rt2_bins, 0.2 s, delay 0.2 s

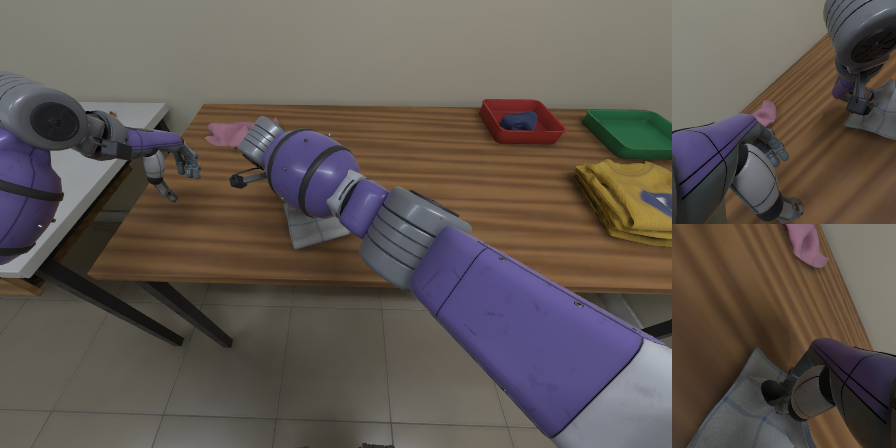R 596 66 38, -22 -39 -89, 95 11 -28, 0, tips 13 43 124, 21 50 126, 3 52 127, -11 42 119. L 539 293 163, 0 1 -100, -97 26 1, 50, tips 15 -15 124, 21 -79 125, 4 -79 126, -13 -79 122. Base. Head 0 52. Camera 168 0 507, 62 0 -78, 0 -100 0

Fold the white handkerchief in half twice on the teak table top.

0 128 128 124 128 128 128 255 128 128 128 128 128 128 128 128 128 128 128 128 128 128 128 128 128 128 122 128 128 128 128 128 128 128 128 128 128 128 128 128 128 128 128 128
